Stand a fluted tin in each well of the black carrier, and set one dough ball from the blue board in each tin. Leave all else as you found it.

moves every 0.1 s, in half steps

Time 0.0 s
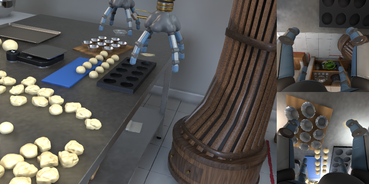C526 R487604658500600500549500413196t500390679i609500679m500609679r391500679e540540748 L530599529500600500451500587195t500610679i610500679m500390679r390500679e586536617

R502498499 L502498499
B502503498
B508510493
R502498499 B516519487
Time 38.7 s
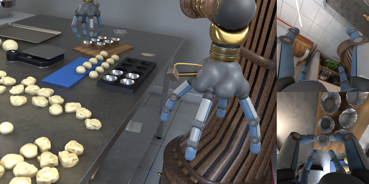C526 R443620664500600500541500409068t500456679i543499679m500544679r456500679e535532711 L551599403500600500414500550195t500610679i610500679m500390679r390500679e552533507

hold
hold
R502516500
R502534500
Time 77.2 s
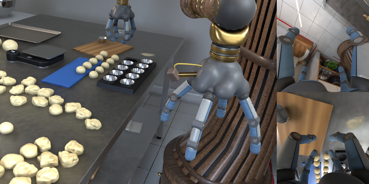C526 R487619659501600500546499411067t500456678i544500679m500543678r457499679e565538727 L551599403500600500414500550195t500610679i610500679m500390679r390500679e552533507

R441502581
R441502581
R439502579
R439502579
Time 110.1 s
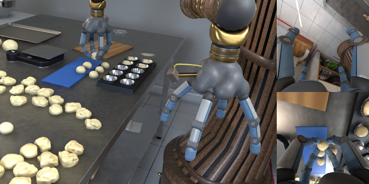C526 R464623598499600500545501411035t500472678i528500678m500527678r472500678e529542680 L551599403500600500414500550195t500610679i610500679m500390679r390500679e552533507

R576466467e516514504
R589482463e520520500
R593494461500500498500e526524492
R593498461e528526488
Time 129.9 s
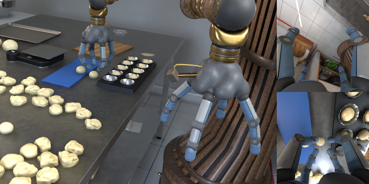C526 R466625565501600500545500411049t500466678i534500678m500535678r465500679e521539654 L551599403500600500414500550195t500610679i610500679m500390679r390500679e552533507

R478504504
hold
hold
hold
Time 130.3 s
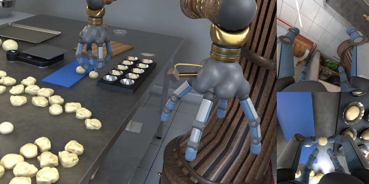C526 R465626565500600500545500411049t500466678i534500678m500535678r465500679e520538653 L551599403500600500414500550195t500610679i610500679m500390679r390500679e552533507

R502516502
R504534500
R506538500
R504532500
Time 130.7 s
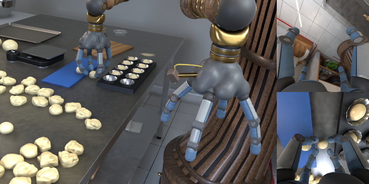C526 R465633565500600500545500411049t500466678i534500678m500535678r465500679e521539651 L551599403500600500414500550195t500610679i610500679m500390679r390500679e552533507

R504518502
hold
hold
hold
Rt500502500i498500500m500498500r502500500
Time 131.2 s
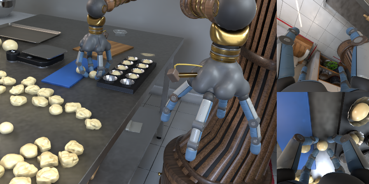C526 R465634565500600500545500411049t500466678i534500678m500535678r465500679e522540650 L551599403500600500414500550195t500610679i610500679m500390679r390500679e552533507

Rt500504500i496500500m500496500r504500500
Rr504500500
Rt500504500i496500500m500496500r505500500
R502498502t500504500i496500500m500496500r505500500
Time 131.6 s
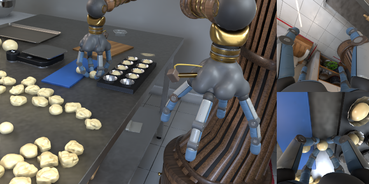C526 R465634565500600500545500411040t500471678i530500678m500530679r470500679e522540650 L551599403500600500414500550195t500610679i610500679m500390679r390500679e552533507

Rt500501500i499500500m500499500r501500500
Rt500501500i498500499m500498499r503500499
Rt500501499i498500499m500498499
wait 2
R502494502t500501500
R502476502
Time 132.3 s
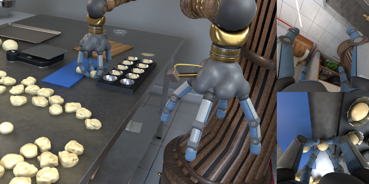C526 R465633565500600500545500411036t500473678i527500678m500528678r472500678e522540650 L551599403500600500414500550195t500610679i610500679m500390679r390500679e552533507

R504456500e486486506
R520444490e488486508
R542442479m500499500
R563456465
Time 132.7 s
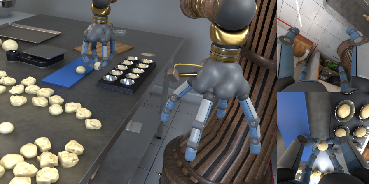C526 R471622561499600500545500411035t500473678i527500678m500528678r472500678e521539653 L551599403500600500414500550195t500610679i610500679m500390679r390500679e552533507

R577474455
R583488451
R583496451
R583502451
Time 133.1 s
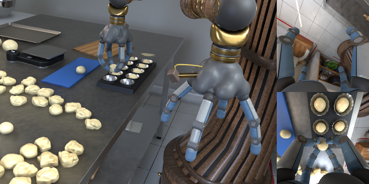C526 R490620550499600500545500411035t500473678i527500678m500528678r472500678e525542649 L551599403500600500414500550195t500610679i610500679m500390679r390500679e552533507

R579506455e512510468
R563510465e508506472
R542516477
R522526490
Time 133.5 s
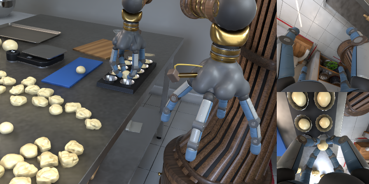C526 R501623542499600500545501411035t500473678i527500678m500528678r472500678e528545643 L551599403500600500414500550195t500610679i610500679m500390679r390500679e552533507

R508532498
R502520502
hold
hold
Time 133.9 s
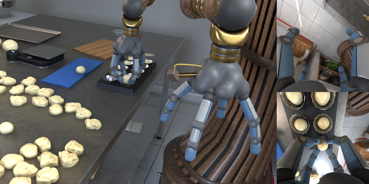C526 R502627542500600500545500411035t500473678i527500678m500528678r472500678e529546643 L551599403500600500414500550195t500610679i610500679m500390679r390500679e552533507

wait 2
Rt500497500i503500500m500503500r498500500
R500494502t500491501i509500501m500509501r492500501
R500488502t500487501i513500501m500512501r487500501
R500474504m500510501
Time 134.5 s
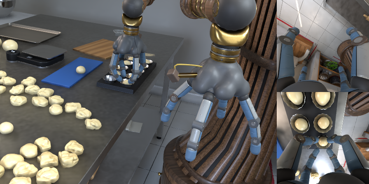C526 R502626542500600500545500411051t500465679i535500678m500535679r466500679e529546643 L551599403500600500414500550195t500610679i610500679m500390679r390500679e552533507

R496464508m500506500r493500500
R474468518
R448480531
R425492541
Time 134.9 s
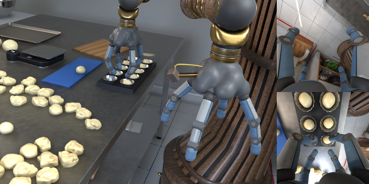C526 R495619546500600500545500411061t500459679i541500679m500540679r459500679e526544646 L551599403500600500414500550195t500610679i610500679m500390679r390500679e552533507

R415500549
R411504551e472474516
R411506551e472472512
R411506551e476474506
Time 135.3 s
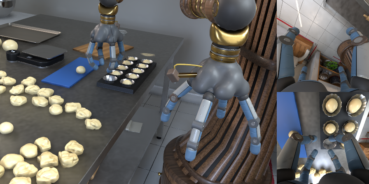C526 R475621556500600500546500411062t500459679i541500679m500540679r459500679e521539650 L551599403500600500414500550195t500610679i610500679m500390679r390500679e552533507

R413508551e476474502
R413506551
R419506547
R437504537
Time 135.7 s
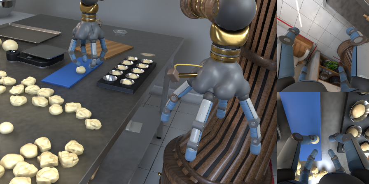C526 R456623567500600500546500411062t500459679i541500679m500540679r459500679e516533651 L551599403500600500414500550195t500610679i610500679m500390679r390500679e552533507

R458502525
R480500514
R496498506
hold
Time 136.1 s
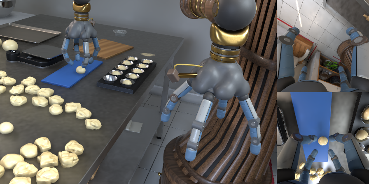C526 R450623570500600500545500411062t500459679i541500679m500540679r459500679e515532650 L551599403500600500414500550195t500610679i610500679m500390679r390500679e552533507

hold
R502518502t500506500i495500500m500495500r506500500
R502538502t500512500i489500500m500489500r512500500
R502538502t500513500i488500500m500488500r512500500
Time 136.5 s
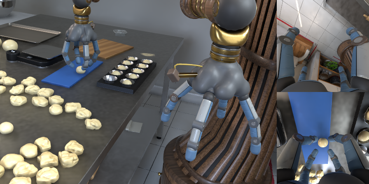C526 R450628570500600500545500411052t500465679i536500679m500536679r464500679e515533648 L551599403500600500414500550195t500610679i610500679m500390679r390500679e552533507

R502528502t500502499i497500499m500497499r503500499
R502514502t500503499i496500499m500496499r504500499
Rt500502500i496500500m500496500r503500500
Rt500503499i497500499m500497499r503500499
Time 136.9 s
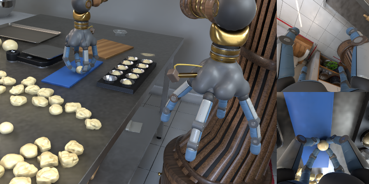C526 R450632570500600500545500411038t500472679i529500678m500529678r471500679e516533647 L551599403500600500414500550195t500610679i610500679m500390679r390500679e552533507

Rm500498499r502500499
Rt500502499i498500499m500498499r503500499
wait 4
R502494504
R504474502
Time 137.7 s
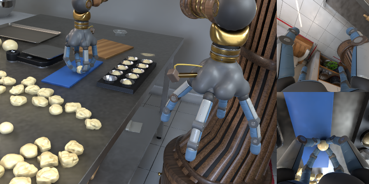C526 R450631570500600500545500411035t500474678i527500678m500528678r473500678e516533647 L551599403500600500414500550195t500610679i610500679m500390679r390500679e552533507

R510452498
R530446482e494492510
R556454467e500500502
R579470453e508510492
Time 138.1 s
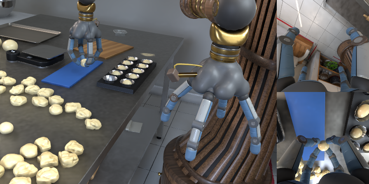C526 R456621565499600500545500411034t500474678i527500678m500527678r473500678e516533651 L551599403500600500414500550195t500610679i610500679m500390679r390500679e552533507

R589484447
R591496443
R587502445
R577510455500500498500
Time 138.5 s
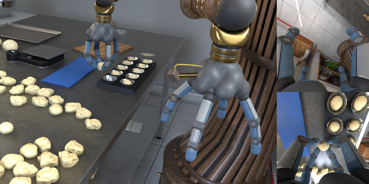C526 R476620553499600500545500411034t500474678i527500678m500527678r473500678e521538647 L551599403500600500414500550195t500610679i610500679m500390679r390500679e552533507

R556516469
R532528482
R510534496
R500522504
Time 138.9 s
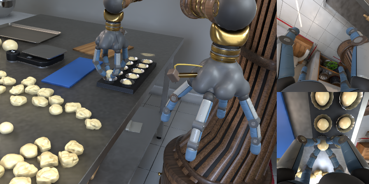C526 R484626548500600500545500411034t500474678i527500678m500527678r473500678e524541644 L551599403500600500414500550195t500610679i610500679m500390679r390500679e552533507

hold
R502498502
hold
hold
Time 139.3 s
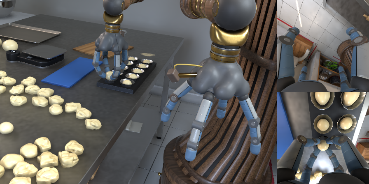C526 R484627548500600500545500411034t500474678i527500678m500527678r473500678e524541644 L551599403500600500414500550195t500610679i610500679m500390679r390500679e552533507

hold
Rt500498500i502500500m500502500r498500500
R502496502t500487501i512500501m500512501r487500501
R502494502t500476501i523500501m500523501r476500501
R500488502t500475501i525500501m500524501r475500501
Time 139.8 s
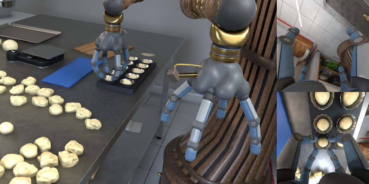C526 R484626548500600500545500411067t500456679i542500679m500542679r458500679e524541644 L551599403500600500414500550195t500610679i610500679m500390679r390500679e552533507

R500472504t500484500i517500500m500517500
R502454504e484484506
R510432508
R516416516
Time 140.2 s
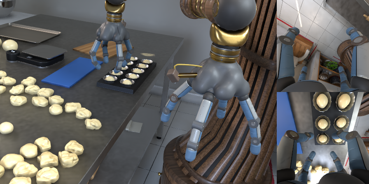C526 R485614549500600500545500411090t500445679i554500679m500554679r446500679e522539647 L551599403500600500414500550195t500610679i610500679m500390679r390500679e552533507

R532418528
R547426543
R559438553
R563448557e515514550
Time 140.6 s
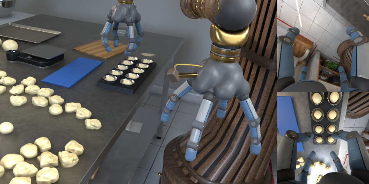C526 R495599558499600499545500411090t500445679i554500679m500555679r446500679e524542657 L551599403500600500414500550195t500610679i610500679m500390679r390500679e552533507

R565456557e503498554
R561460553e479474558
R547468543e467460548
R534478532e472464534
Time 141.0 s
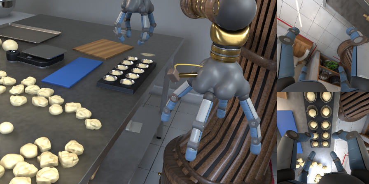C526 R507591568499600499545500411090t500445679i554500679m500555679r446500679e522538670 L551599403500600500414500550195t500610679i610500679m500390679r390500679e552533507

R518490518e484478516
Re492490502
hold
hold
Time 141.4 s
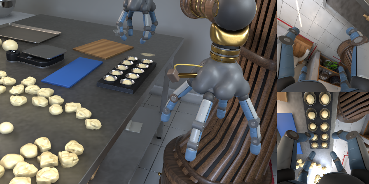C526 R508590569500600500545500411090t500445679i554500679m500555679r445500679e520536672 L551599403500600500414500550195t500610679i610500679m500390679r390500679e552533507

R504498502
hold
hold
hold
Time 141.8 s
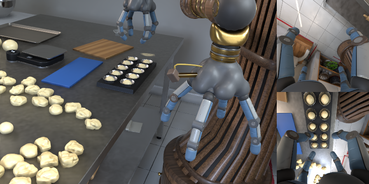C526 R508590569500600500545500411090t500445679i554500679m500555679r446500679e520536672 L551599403500600500414500550195t500610679i610500679m500390679r390500679e552533507

hold
hold
hold
hold
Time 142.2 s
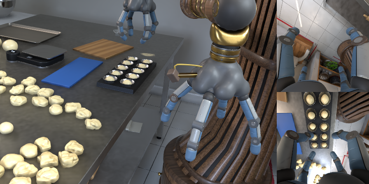C526 R508590569500600500545500411090t500445679i554500679m500555679r446500679e520536672 L551599403500600500414500550195t500610679i610500679m500390679r390500679e552533507

done
